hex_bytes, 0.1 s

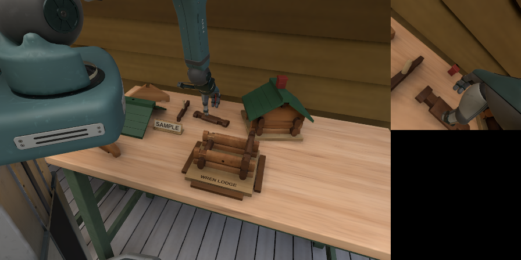R 74 505 886, 7 100 5, 48 -8 87, 57, tips 15 12 124, 21 83 125, 4 84 125. Base. Camera 1375, 1 57 82, 100 -2 0

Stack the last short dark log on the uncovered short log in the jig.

7DE7FB80C8507FE80160A800800800800800800800800800800800800
